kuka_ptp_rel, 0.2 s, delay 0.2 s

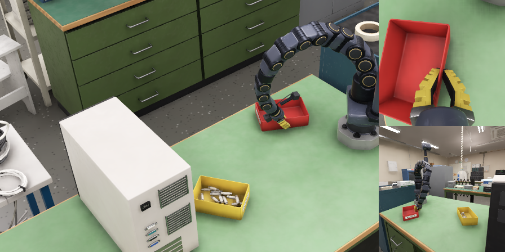R joints 0 19 -19 27 15 14 -7, 271 -12 32, -40 -38 -84, -38 90 -22, 0. Camera 223 1690 1425, 18 -75 -63, -98 -17 -8

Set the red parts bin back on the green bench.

PTP_REL {A1 0.12, A2 0.03, A3 -0.05, A4 -0.01, A5 -0.04, A6 0.00, A7 0.05}
GRIP(19.0)
